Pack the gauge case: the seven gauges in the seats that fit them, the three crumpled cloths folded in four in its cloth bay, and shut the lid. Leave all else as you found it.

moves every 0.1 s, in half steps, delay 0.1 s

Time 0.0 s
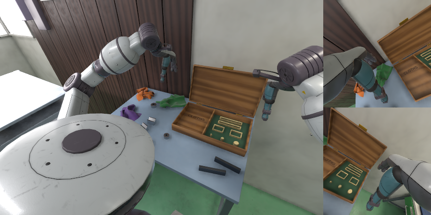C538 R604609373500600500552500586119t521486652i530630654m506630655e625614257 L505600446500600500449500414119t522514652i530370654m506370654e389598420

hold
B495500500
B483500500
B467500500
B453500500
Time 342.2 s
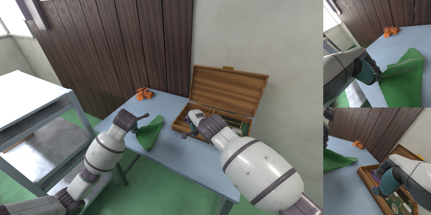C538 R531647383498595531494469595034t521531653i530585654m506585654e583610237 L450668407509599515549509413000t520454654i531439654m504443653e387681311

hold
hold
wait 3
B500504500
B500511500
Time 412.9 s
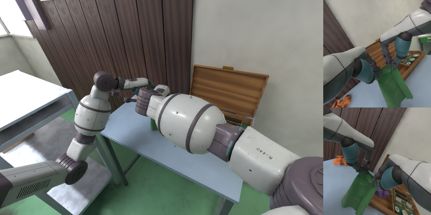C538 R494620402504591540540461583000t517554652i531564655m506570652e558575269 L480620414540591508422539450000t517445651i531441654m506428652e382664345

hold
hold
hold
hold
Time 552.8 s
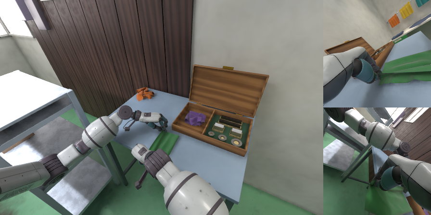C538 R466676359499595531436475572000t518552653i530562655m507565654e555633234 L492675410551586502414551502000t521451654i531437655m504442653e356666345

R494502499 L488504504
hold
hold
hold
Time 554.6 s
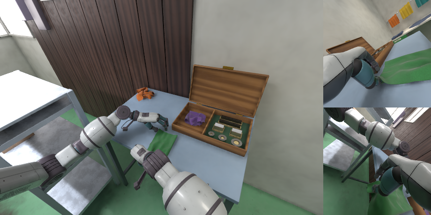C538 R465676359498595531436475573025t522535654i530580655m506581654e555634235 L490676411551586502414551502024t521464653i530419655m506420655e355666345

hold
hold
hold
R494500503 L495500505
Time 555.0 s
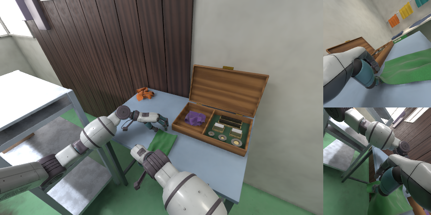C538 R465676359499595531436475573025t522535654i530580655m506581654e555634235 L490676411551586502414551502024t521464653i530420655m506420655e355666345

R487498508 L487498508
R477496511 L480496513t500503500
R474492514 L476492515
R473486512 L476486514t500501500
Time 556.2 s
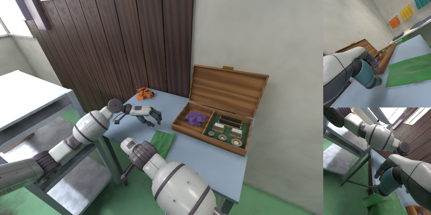C538 R455665361498595531436475573025t522535654i530580655m506581654e552634244 L480664414551586502414551502025t521464653i530420655m506420655e348662348

R492480497 L492482501
L496492501
hold
hold
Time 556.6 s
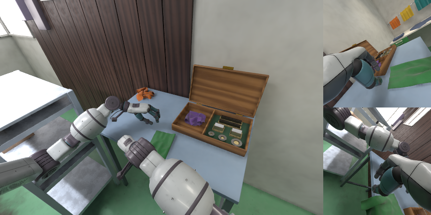C538 R453661360499595531436475573025t522535654i530580655m506581654e552633246 L478660414551586502414551502025t521464653i530420655m506420655e347661349

hold
hold
Re507482505
Re515468508
Re518460510
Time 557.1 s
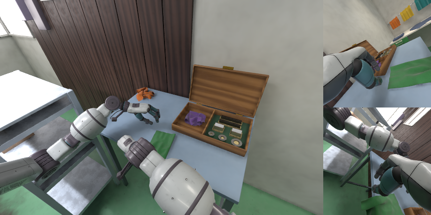C538 R453661361499595531436475573025t522535654i530580655m506581654e553632246 L478660414551586502414551502025t521464653i530420655m506420655e347661349

Re515464508
R503500495502504502500t500497500i500504500m500503500 L495498493500496498500t500504500i500496500m500496500
R507500489505508503500t500493500i500507500m500507500 L489496479500492498500t500507500i500493500m500493500
R509504481509514505500t500490500i500510500m500510500e494542456 L481496462501488496500t500510500i500490500m500490500e467526464
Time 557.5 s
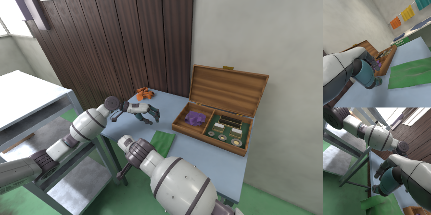C538 R454661360498595532438474574031t522532654i530584655m506584654e556627246 L477660413551586503414551499031t521468653i530416655m506416655e345662347

R515504474513520504500t500489500i500511500m500511500 L475488451503484492500t500511500i500489500m500489500
R516508468515522506500t500489500i500511500m500511500 L472494443501482492500t500512500i500489500m500489500
R518506469515524506500t500489500i500511500m500511500 L470490442501480492500t500512500i500489500m500489500
R516508470515524506500t500489500i500511500m500511500 L470492442501480492500t500512500i500489500m500489500
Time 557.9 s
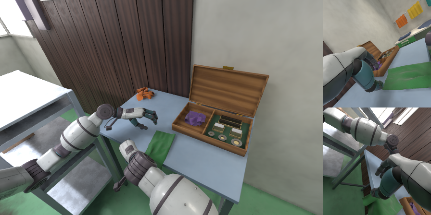C538 R457661355499592540449465579055t522521654i530596655m506596655e554634236 L473658404555583509417555491055t521480653i530404655m506404655e337667340

R516508470515524506500t500488500i500511500m500511500 L470494444501480492500t500511500i500489500m500489500
R516508470517524506500t500488500i500511500m500511500 L472494443501480492500t500511500i500489500m500489500
R516508471517524506500t500488500i500511500m500511500 L474494441503480492500t500511500i500489500m500489500e482544416
R516510471517522508500i500508500m500508500 L474498441503480490500m500492500e489546405
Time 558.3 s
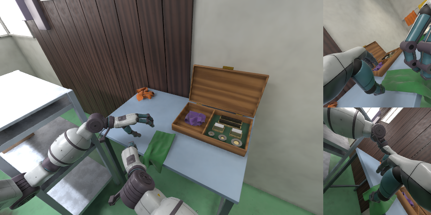C538 R460663349502587549465454582083t521506654i530610655m506610655e550645222 L467657392557580518423560480083t521494654i530390655m506390655e329674326

R516512473517522508500 L476504441502482488500e492544398
R519516477519520507500 L480512442504484487500e491540392
R518518481521518509500 L482520442506486487500t501501500e494536386
R518518481521518509500 L482522440506486485500e495532379
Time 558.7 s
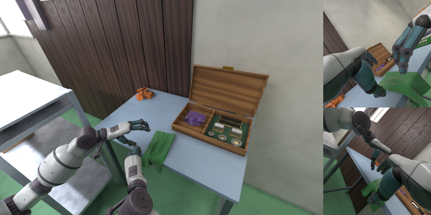C538 R464665345504581559480443579096t521500654i530616655m506616655e543654207 L462657380561574528431567472095t521500653i530384655m506384655e326683305

R518520481521518509500 L482522440506486485500
R518520481523516509500 L484524440506486485500
R518520483523516509500 L484522442506484485500
R518524483521518509500e415546425 L486526443506484485500
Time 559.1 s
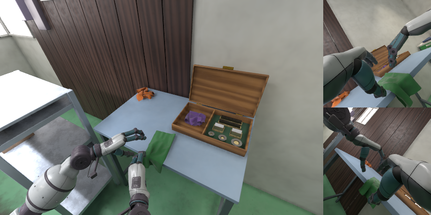C538 R468668341506570571495429570096t521500654i530616655m506616655e528665187 L458662367566564538444576468096t522500653i530384655m506384655e325689274

R518524485521518509500 L486530445506486485500
R517524490523516509500 L489536451506488483500
R517530492525514509500 L490544459506488483500
R516532496525514507500e359554443 L493548467506490483500
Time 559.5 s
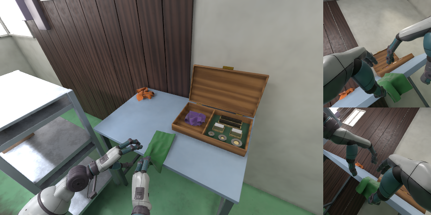C538 R472671339509560579506420560096t521500654i530616655m506616655e514672177 L456667358569556546455583467096t522500653i530384655m506384655e323687258

R514532498523512505500e357548459 L496550472504492485500
R512532502521510503500e357542472 L497548480504494485500
R510530503517508504500 L500542484504494487500
R506526501512506502500e422518493 L500532488503496492500
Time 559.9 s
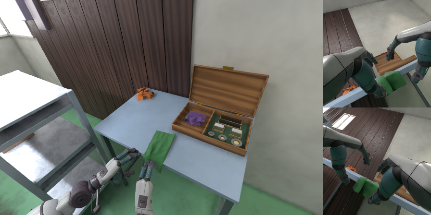C538 R475677339513548587513412546096t521500654i530616655m506616655e487681167 L455676353572547551466588468096t522500653i530384655m506384655e317685251

Re464508499 L501516494
hold
R500500500e498500500 L500500500500500500500
Re498500500
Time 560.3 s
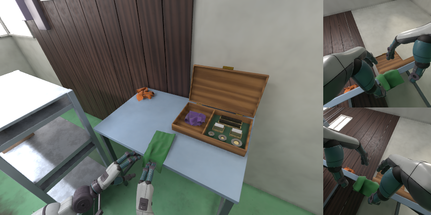C538 R475679339514544589514410542096t521500654i530616655m506616655e477684166 L455679351573544553469590468096t522500653i530384655m506384655e315684251

hold
R500500500502500500500 L500500500502500500500
R500504500506500497500 L502504500506500497500
R500510500509500495500e553490507 L502510500509500495500
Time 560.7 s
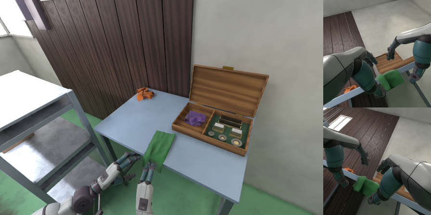C538 R475679339515543589514410541096t521500654i530616655m506616655e477683166 L455679351573543553469590469096t522500653i530384655m506384655e314684251

R502514500515500492500e571486514 L504514497515500490500
R500518500519500489500 L503516495518500487500
R500518500520500487500 L503520495520500487500
R500518498520500487500 L504520497520500487500
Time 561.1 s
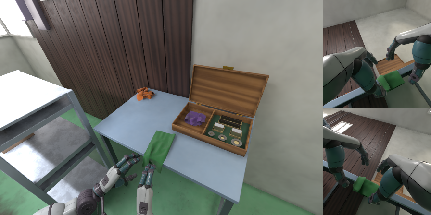C538 R475682339518530594507405529096t521500654i530616655m506616655e493680170 L456682351576530558477595481096t522500653i530384655m506384655e310683261

R500518498520500487500 L502520498520500487500
R500518498520500487500 L501518496520502487500
R498518500520498487500 L503518495521502489500
R498518502520498487500 L504518497521500489500
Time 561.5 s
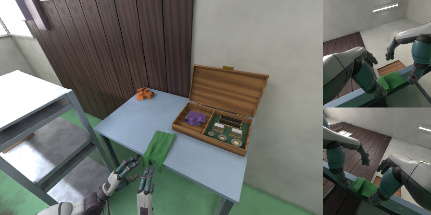C538 R475685339520516597499401516096t521500654i530616655m506616655e499679175 L456685350578516561485599494096t522500653i530384655m506384655e310683267

R500520502520500487500 L504520497520500487500
R502520502520500487500 L506518499520500487500
R503516508520500487500 L511516505520500487500e529510536
R506514517520500487500 L516516512519500489500
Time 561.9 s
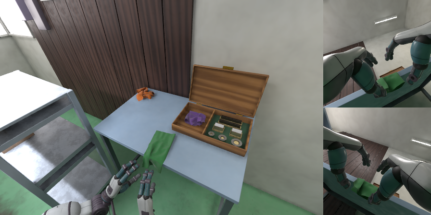C538 R475688339520497598488401500096t521500654i530616655m506616655e503680184 L457688350578497562495599511096t522500653i530384655m506384655e315685275

R512512529520500487500e513508563 L521514521519500489500
R515512536518500487500e527502575 L526512527520500487500
R518510540518500487500e532498582 L529510532520500487500
R520510540517500490500e527496577 L529510532517500490500
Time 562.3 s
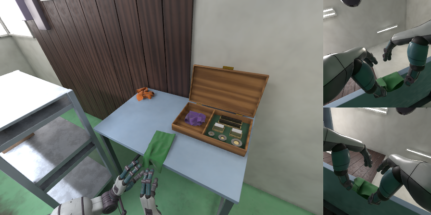C538 R477690345519481596479403485096t521500654i530616655m506616655e507681198 L462690355577481561504597525096t522500653i530384655m506384655e326688283

R521506537511500492500e515498563 L527506535511500494500
R521500535506500497500e511496547 L525500535506500497500
R519494532504500497500e518490540 L521492531504500497500
R516488526e525488535 L515488524
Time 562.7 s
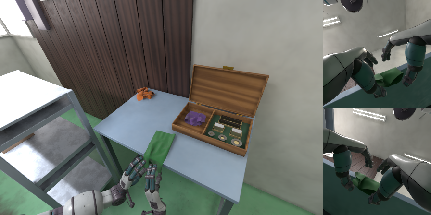C538 R481690353517474595476405479096t521500654i530616655m506616655e511680210 L467690361576474559508595531096t522500653i530384655m506384655e335689290

R510482517e523488519 L508484515
R503482508 L503482508
hold
hold
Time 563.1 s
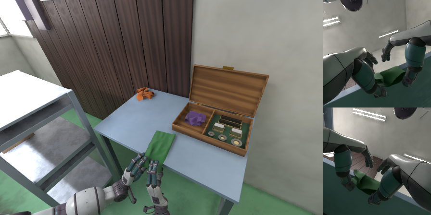C538 R483687355517474595475405478096t521500654i530616655m506616655e514678212 L468687364576474559508595531096t522500653i530384655m506384655e336689292

hold
R502500500
hold
L500500500502500500500
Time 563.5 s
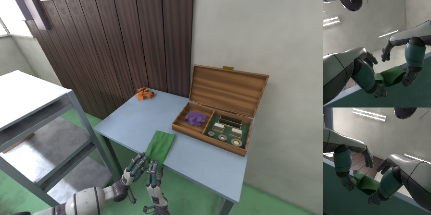C538 R483687355518474595475405479096t521500654i530616655m506616655e514678212 L468687364576474559508595531096t522500653i530384655m506384655e336689291

hold
R500500502
R503500504 L502500502
R505502505 L504500501
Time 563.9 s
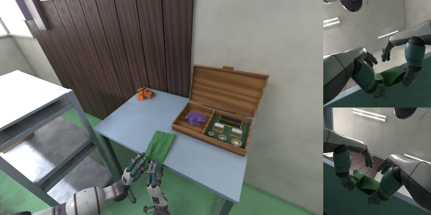C538 R483687355517474595475405479096t521500654i530616655m506616655e514678212 L468687364576474559508594532096t522500653i530384655m506384655e336689292

R505502507 L505502503
R505502509
R505500509 L503498504
R505498507 L502496502
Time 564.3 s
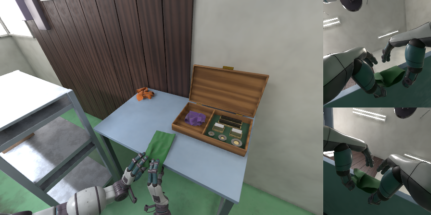C538 R484687357517474595475405479096t521500654i530616655m506616655e514678213 L469687364576474559508594532096t522500653i530384655m506384655e337689292

R503494504 L500494502
R502492502 L500494500
R502492502 L500494500
R500494502
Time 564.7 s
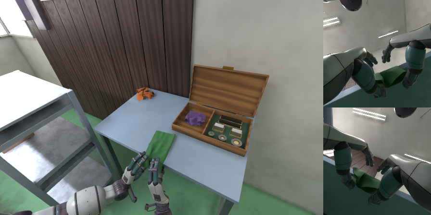C538 R485686357518474595475405479096t521500654i530616655m506616655e514678214 L469686365576474559508594532096t522500653i530384655m506384655e336689292

R500498500
hold
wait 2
R497502496t500501500i500498500m500497500 L497502496t500498500i500502500m500503500
R495504491t500504500i500495500m500493500 L493502491t500494500i500506500m500507500
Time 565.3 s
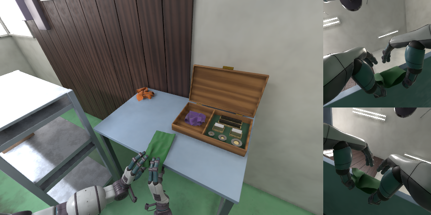C538 R485686357518474595475405479096t521500654i530616655m506616655e515678214 L469685365576474559508594532096t522500653i530384655m506384655e336689292

R492504487t500508500i500492500m500490500 L492504489t500491500i500509500m500510500
R492502487t500509500i500490500m500489500 L492502489t500489500i500510500m500511500
R494504487t500509500i500490500m500489500 L492504489t500490500i500510500m500511500
R494504487t500509500i500490500m500489500 L492504489t500490500i500511500m500511500
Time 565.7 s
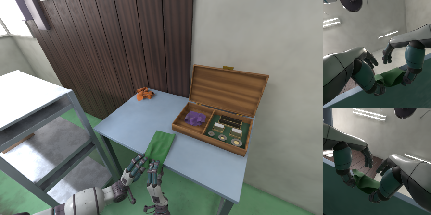C538 R483686355518474595475405479077t522508654i530606655m506604655e514678212 L468686362576474559508594532075t522490654i530395655m506396655e335689291

R492502487t500508500i500490500m500495500 L492502489t499491500i500511500m500505500
R492500487t500508500i500496500m500495500 L492500489t499491500i500504500m500505500
R492498487t500508500i500495500m500496500 L492500489t500498500i500503500m500504500
R494496487t500501499i500496499 L492498489t500498500
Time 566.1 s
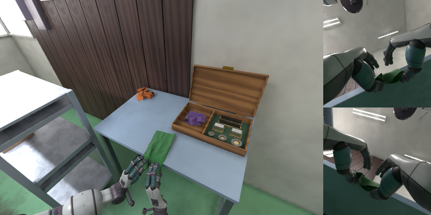C538 R482687352518474595475405479057t522518654i530596655m506596655e514678210 L466687360576474559508594532054t521479654i530405655m506404655e333689289

R494496489t501512498i500488498m500493499 L493494491i500504499m500501499
R494496489t500501500i500499500m500499500 L495494491t500493499i500507499m500502499
R493492491t500505500i500498500m500498500 L495494493t500500499i500501500m500501500
R495492491t499497501i500505501m500503501 L495494493t500499500i500498501m500500501
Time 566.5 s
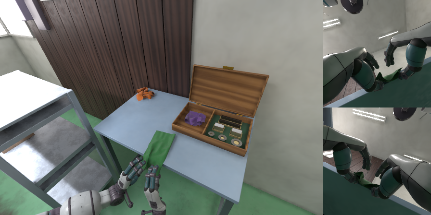C538 R480685350518474595476405479046t522524653i530590654m506591654e515678207 L465685358576474559508594532046t521476653i530411654m506408654e331689287

R497492492m500502500 L493492495t500502500i500496500
R497492492 L495492495i500498500m500499500
R497492494 L495492497
R497494494 L497492496
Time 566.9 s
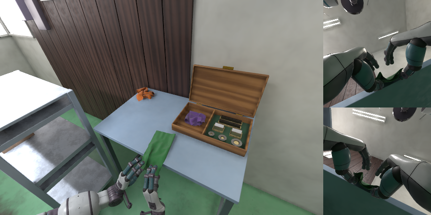C538 R480684348518474595475405479049t521523654i530593655m506593654e515677206 L464684357576474559508594532050t521477653i530407655m506407655e329688287

hold
hold
hold
R500500502t500503500i500498500m500498500 Lt500498500i500502500m500502500
R502502502t500507500i500495500m500495500 L500502502t500495500i500505500m500505500
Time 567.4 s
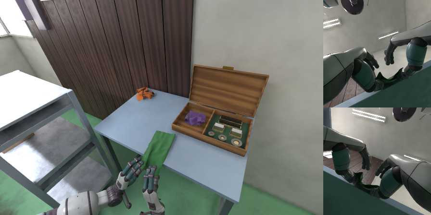C538 R479683348518474595475405479049t521523654i530593655m506593654e516677205 L464683356576474559508594532051t521478653i530407655m506407655e329688286

R502502502i500494500 L503502504i500505500m500505500
R502502502t500506500i500494500m500495500 L503502504t500496500i500505500m500505500
R503502504t500505500i500494500m500495500 L503502504t500497500i500505500m500505500
R503504504t500505500i500494500m500495500 L500504502t500497500i500505500m500505500
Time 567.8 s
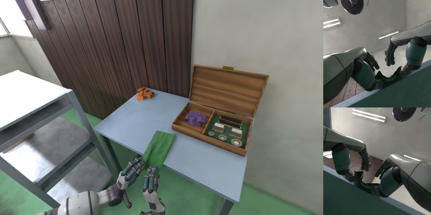C538 R480684348518474595475405479034t522531654i530585655m506586654e516677206 L464684357576474559508594532039t521472653i530413655m506413655e329688287

Rt500505500i500494500m500495500 L500502502t500497500i500505500m500505500
R502502502t500505500i500494500m500495500 L501502504t500496500i500505500m500505500
R502502502t500505500i500494500m500495500 L501502504t500496500i500505500m500505500
R502504502t500506500i500494500m500495500 L501504504t500496500i500506500m500505500
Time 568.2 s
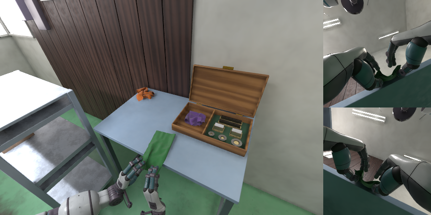C538 R480684349518474595475405479021t522537654i530578655m506580654e516677206 L464684358576474559508594532028t522468653i530420655m506420655e330688287

R502504502t500506500i500494500m500495500 L500504502t500496500i500506500m500505500
R503502504t500506500i500494500m500495500 L502504502t500496500i500506500m500505500
R503502504t499506500i500494500m500495500 L502504502t500496500i500506500m500505500
R502502502t499506500i500494500m500495500 L501502504t500496500i500506500m500505500
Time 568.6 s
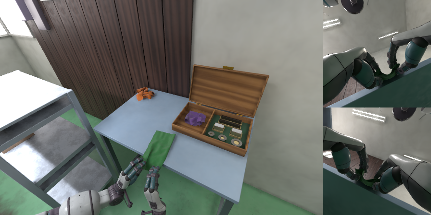C538 R481685349517474595475405479007t522544654i529570655m506574655e515677207 L464685358576474559508594532017t522464653i530427655m506426655e331689288

R502502502t500506500i500493500m500495500 L501502504t500495500i500506500m500505500
R502502502t500506499i500493499m500495500 Lt500495500i500506500m500505500
R503504504t500507499i500493499m500495500 L502502502t499495500i500507500m500506500
Rt500505499m500494500 L501502504t499495500i500507499m500506500
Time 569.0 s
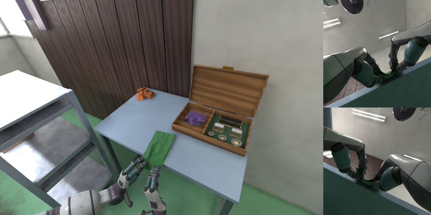C538 R481685350517474595475405479000t521547654i530566656m506569655e515677207 L464685359576474559508594532006t522459653i530433655m506431655e331689288

R502500502t500504499i500496499m500494500 Lt500495500m500506500
Rm500494500 L500500502t500495500m500505500
Rt502518494i499487495m501496497 Lt500493499
R500498500t503531488i499479491m501493495 Lt500495499
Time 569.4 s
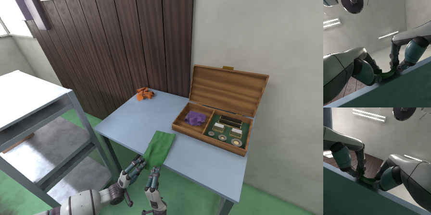C538 R481686350518474595475405479000t521547655i530565656m505563656e515677208 L465685359576474559508594532000t521456654i530436655m506438655e331689288

Rt505541482i498472487m501490493 Lt502485495i499511496m500505497
Lt503473490i499520492m501510495
Lt505463484i498527488m501513493
hold
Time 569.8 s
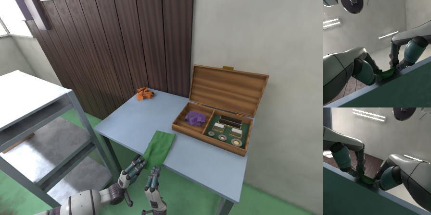C538 R481685350518474595475405479000t521550654i531565656m506562654e515677208 L465685359576474559508594532000t519455654i527437655m505441654e331689288

Lt506462483m502510494
hold
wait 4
R500494500496500503500 L500494500496500503500
R500488500493500505500 L500486500491500505500
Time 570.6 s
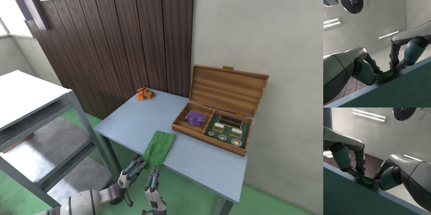C538 R481685350518475595476405479000t521550654i531565656m506562654e516677207 L465685359576475559507595531000t521455654i531438655m504444653e331689288

R500480500487500508500 L500478502485500508500
R500474500481500511500e505494463 L500474502481500511500
R500470500480500513500e506492459 L501470504480502513500
R502470502480500513500 L501470504480502513500
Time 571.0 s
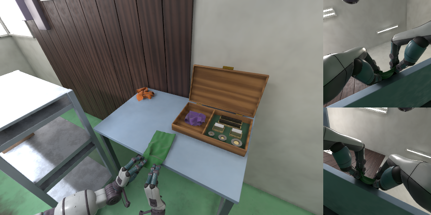C538 R482681350519486597482402489000t521550654i531565656m506562654e517676203 L465681360578485561502598521000t521455654i531438655m504444653e327688285

R505468505480500513500 L503468508480500513500
R505468507480500513500 L506468511480498513500
R507466509480500513500 L508464511480500513500
R508464511480500513500 L506464513479500511500
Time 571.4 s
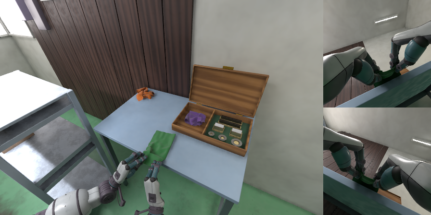C538 R483675352520504598492400506000t521550654i531565656m506562654e519674195 L466675362578504562491599505000t521455654i531438655m504444653e321687281

R508462513481500511500 L506464515479500511500
R508464515481500511500 L508464515482500513500
R510464515480500513500 L510462515482500513500
R510464515480500513500 L510462515480500513500
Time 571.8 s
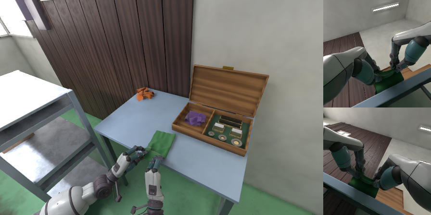C538 R485669355519517597499402518000t521550654i531565656m506562654e519673192 L468669365578517560484598493000t521455654i531438655m504444653e322687277

R510462517480500513500 L510462517480500513500
R513462518480500513500i497472487 L511462519479500511500
R513462522483500510500 L513462522483498510500
R515462524487500508500 L514462524485498510500
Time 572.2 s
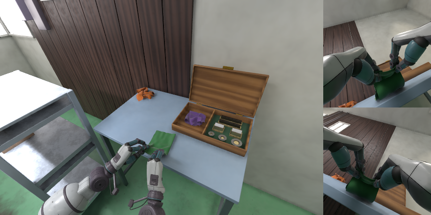C538 R487661359516534593509406533000t521550654i531565656m506562654e515675192 L470661369575534556474594477000t521455654i531438655m504444653e333691269

R518462528489500508500 L516462528487500508500
R520462529489500508500 L518462530489500506500
R521462533489502506500 L519462532491500505500e582512497
R521462533489502506500 L519462534489500508500e587510500
